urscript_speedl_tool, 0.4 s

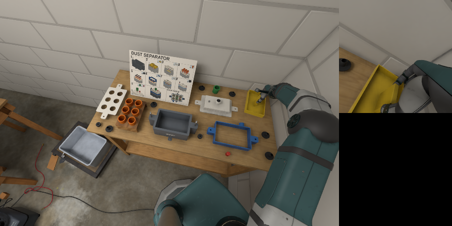R 560 713 508, -2 100 2, 54 0 84, 26, tips 16 17 124, 15 73 125, 7 44 66. Base. Head 54 61. Camera 823, 0 87 49, 100 0 0

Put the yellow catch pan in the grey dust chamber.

speedl(in_tool([0.122, -0.127, -0.077, -0.01, -0.21, -0.48]), a=5)
rq_move(226)
set_thumb([0.000, 0.000, 0.000])
set_index([0.000, 0.000, 0.000])
set_middle([0.000, 0.000, 0.000])
set_base([0.000, 0.000, 0.000])
set_head([0.00, 0.00])
